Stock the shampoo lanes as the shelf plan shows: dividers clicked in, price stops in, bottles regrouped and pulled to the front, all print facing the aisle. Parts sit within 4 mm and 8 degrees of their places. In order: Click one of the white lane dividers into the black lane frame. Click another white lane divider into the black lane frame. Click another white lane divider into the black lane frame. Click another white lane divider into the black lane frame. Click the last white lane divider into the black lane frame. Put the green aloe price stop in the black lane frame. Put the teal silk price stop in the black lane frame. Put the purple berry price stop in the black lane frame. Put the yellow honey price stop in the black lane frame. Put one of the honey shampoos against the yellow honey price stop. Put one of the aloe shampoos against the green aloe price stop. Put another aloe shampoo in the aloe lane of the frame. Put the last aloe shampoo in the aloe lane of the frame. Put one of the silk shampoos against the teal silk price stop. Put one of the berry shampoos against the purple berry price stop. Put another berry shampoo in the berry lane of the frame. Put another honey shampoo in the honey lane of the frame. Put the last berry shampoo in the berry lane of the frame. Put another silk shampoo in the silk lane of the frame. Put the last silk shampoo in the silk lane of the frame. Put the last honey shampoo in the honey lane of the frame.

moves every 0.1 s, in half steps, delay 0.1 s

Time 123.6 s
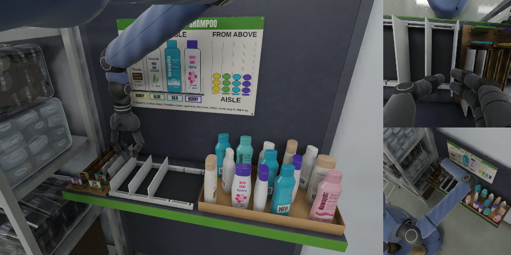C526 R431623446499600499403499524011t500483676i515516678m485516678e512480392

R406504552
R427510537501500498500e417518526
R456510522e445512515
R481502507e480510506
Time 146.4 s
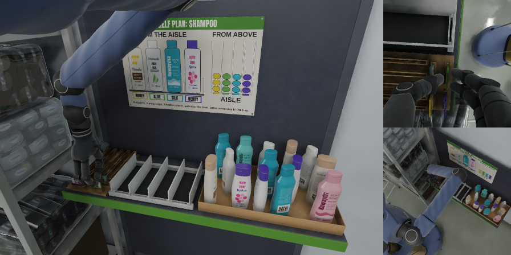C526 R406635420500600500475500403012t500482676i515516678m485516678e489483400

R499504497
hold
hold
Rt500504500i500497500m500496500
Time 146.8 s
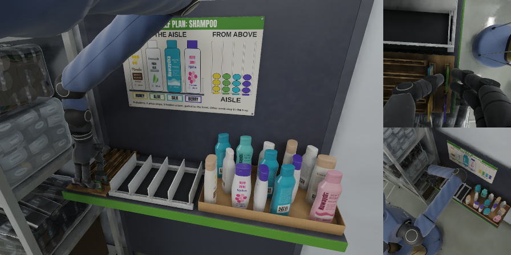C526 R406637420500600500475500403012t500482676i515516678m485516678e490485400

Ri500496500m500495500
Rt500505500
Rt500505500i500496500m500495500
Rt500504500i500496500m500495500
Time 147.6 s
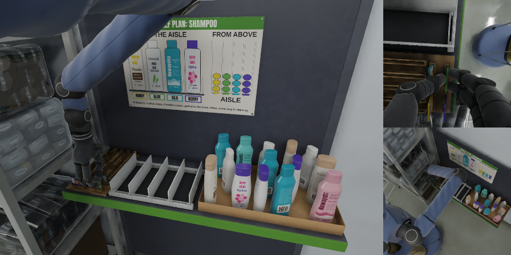C526 R406637420500600500475500403002t500487677i515511678m485510678e490485400

Rt500528484i500480490m500479489
Ri500480490m500478489
hold
hold
hold
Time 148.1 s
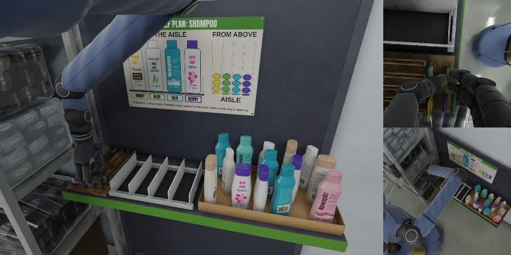C526 R406637420500600500476500403000t500490676i515510677m485510678e490485400

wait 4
R498474499
R498448499e507460497
R501424498
R508418495
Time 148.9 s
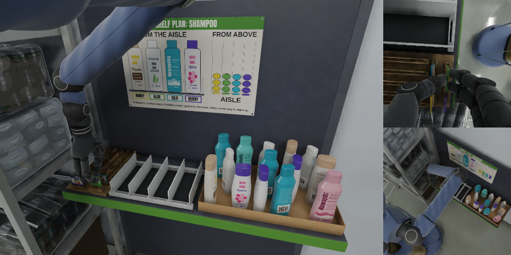C526 R406630420499600501476500403000t500490676i515510677m485510677e491481400

R537436486
R572462479497500501500e571468474
R602484472496500500500e591476465
R617494468496500500500e600484457
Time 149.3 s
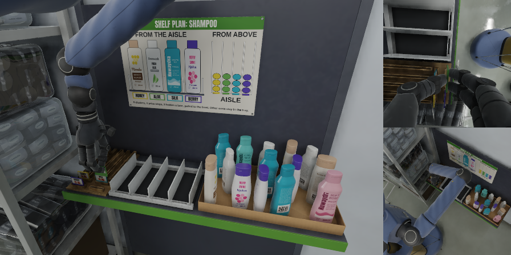C526 R417618417499600500476500403000t500490676i515510677m485510677e501470396

R621498465496500500500e604490452
R615500468496500500500
R591520472e595538454
R562540480498498499500e571564467
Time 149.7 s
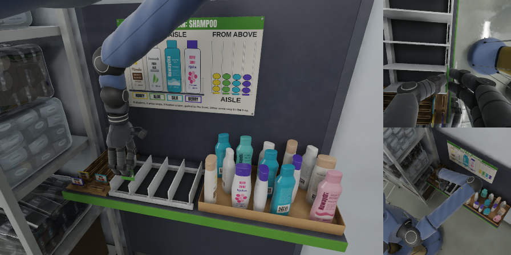C526 R443619411499600498476498403000t500490676i515510677m485510677e523467385

R531554489e536570485
R507556497e521580492
R496536500e516564493
Re507522497
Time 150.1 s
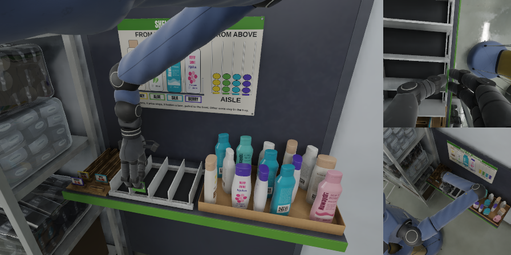C526 R449631408499600497477496403000t500490676i515510677m485510677e533482381

hold
hold
hold
hold
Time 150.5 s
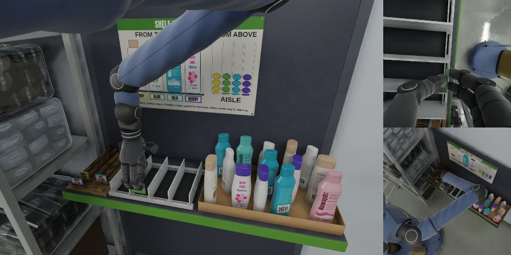C526 R450631408499600497476497403000t500490676i515510677m485510677e534484380

hold
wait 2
R500502500499500502500
R502508501501500503500
R500512500
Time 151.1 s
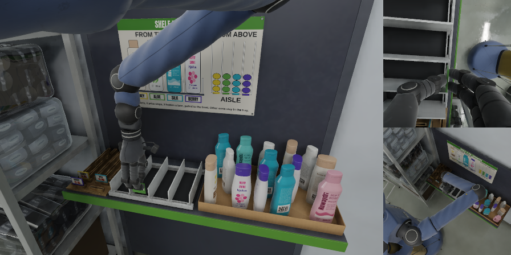C526 R450631409499600497476497403000t500490676i515510677m485510677e534484380

R498512499
R497510501
R497510498
R497510498
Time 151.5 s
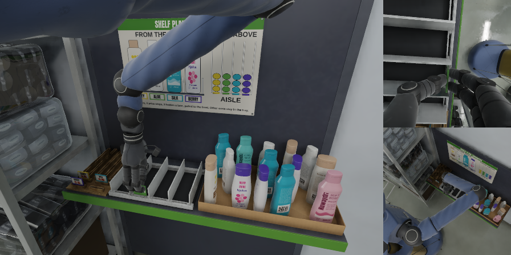C526 R450634409498600497477497403000t500490676i515510677m485510677e535487380

R498512499
R498514499
R497516501
hold
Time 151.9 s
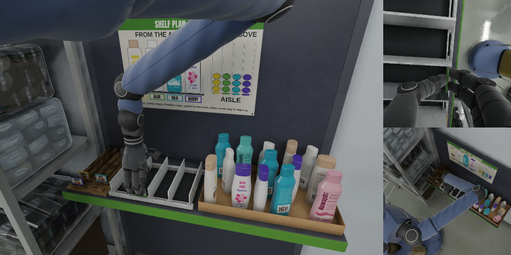C526 R450637409498600497477497403000t500490676i515510677m485510678e534489380

hold
R498500499
hold
Rt500520490i500484493m500483492
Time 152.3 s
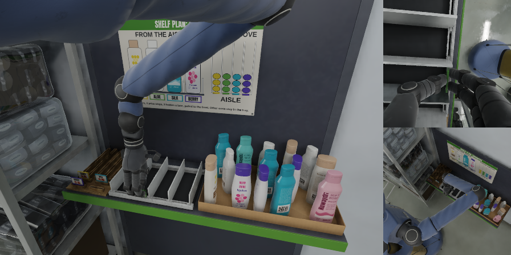C526 R450639409498600497477497403000t500490675i515510677m485510678e534490380

R500498500t500507497i500494498m500494498
Rt500499500i500501500m500501500
R498498499t500498500i500502500m500502500
Rt500497500i500503500m500503500
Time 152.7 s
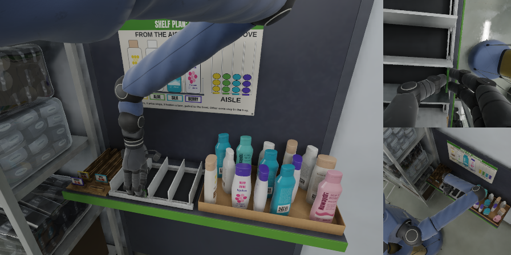C526 R450639409498600497477497403000t500489676i515511678m485511678e534490380

Rt500497500i500503500m500503500
hold
Rt500498500m500502500
Rt500498500i500501500m500502500
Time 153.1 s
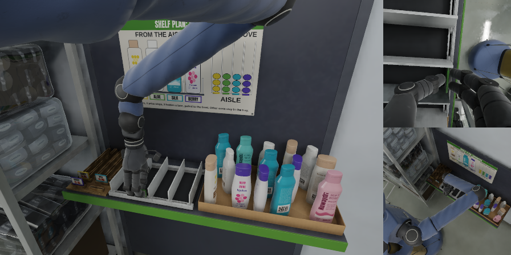C526 R450639409498600497476497403008t500485676i515515678m485515678e534490380

Rt500498500i500501500
Ri500501500
Rt500499500
R498496499
R498494499i500501500
R497490498
R497476498
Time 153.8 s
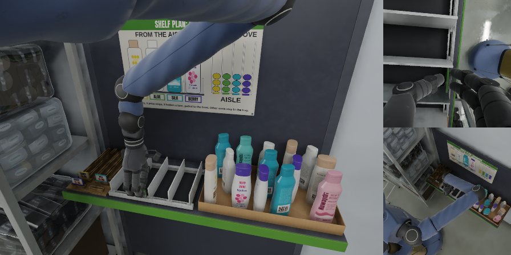C526 R450638409498600497477497403011t500483676i515516678m485516678e534490380

R494458501
R477448509
R453450518e468472520
R426468531501500498500e438482539
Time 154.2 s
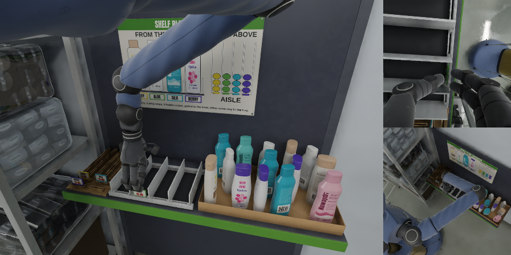C526 R448631410498600498476497403011t500483676i515517678m485516678e534486380

R407484543e418500548
R396494548502502497500e407512550
R397500547e405516546
R400502543503500499500e406516540
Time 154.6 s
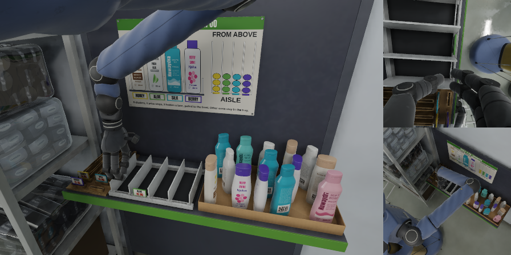C526 R430627419499600498476498403011t500483676i515517678m485516678e517484390

R406500540503500499500
R426508531503502499500
R448510522
R475506510503500499500
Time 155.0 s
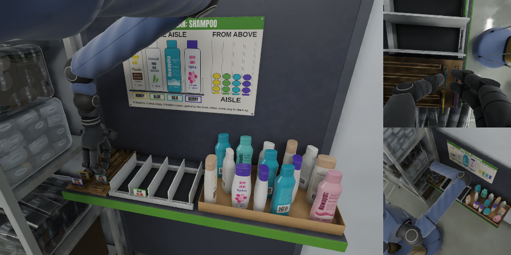C526 R410628428500600499475499403011t500483676i515517678m485516678e498487398

hold
hold
hold
hold
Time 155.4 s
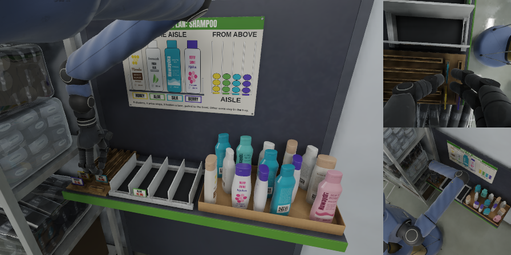C526 R407629429500600500475500403011t500483676i515517678m485516678e495488399

hold
R497500498
hold
hold
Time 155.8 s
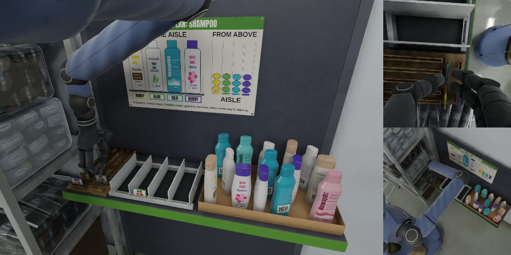C526 R407629429500600500475500403011t500483676i515517678m485516678e495488399

hold
R501518498
R504538498
R502540497
R498528499
